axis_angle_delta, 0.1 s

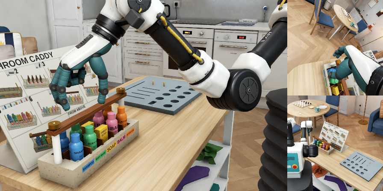R 636 -107 221, 0 0 -100, 99 14 0, 60, tips 15 9 124, 24 84 126, 7 85 125, -10 40 66, -21 39 60. Base. Camera 655 492 429, -23 -92 -32, -97 24 -1

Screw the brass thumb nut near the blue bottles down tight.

done
